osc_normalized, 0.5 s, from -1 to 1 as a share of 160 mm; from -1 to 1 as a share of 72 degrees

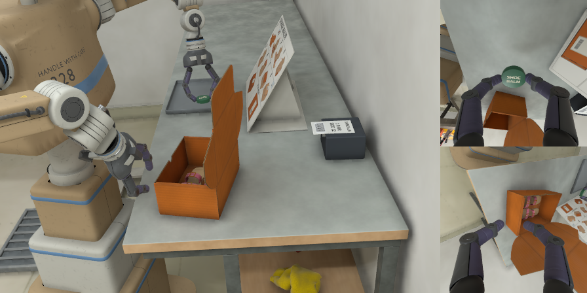R 341 -198 174, 9 57 -82, -6 82 57, 34, tips 0 -25 146, 0 25 146. L 304 339 124, 11 -23 -97, 90 44 -1, 39, tips 0 28 146, 0 -28 146. Base. Camera 761 -977 726, -26 83 -49, 96 25 -8

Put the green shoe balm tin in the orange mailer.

[0.000, -0.002, 0.000, 0.000, 0.000, 0.000, 0.46, 0.000, 0.000, 0.000, 0.000, 0.000, 0.000, 0.150, -0.733, 0.055, -0.018, -0.009, -0.078, 0.62, 0.000, 0.000, 0.000, 0.000, 0.000, 0.000, 0.000, 0.000, 0.000]
